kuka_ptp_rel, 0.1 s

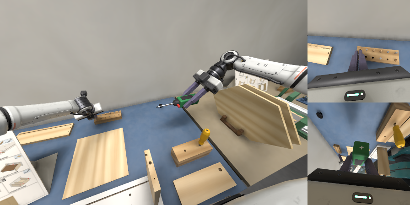R joints 100 68 -100 82 -42 80 -81, 480 -285 244, 0 71 -71, -100 0 0, 42. L joints 92 18 -124 63 -112 46 -101, 713 206 64, 57 15 -81, 25 -97 0, 5. Torso joints 388. Base. Camera 152 -26 567, 73 -23 -64, -30 -95 0

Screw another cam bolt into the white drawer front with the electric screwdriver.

R: GRIP(31.7)
L: GRIP(0.2)
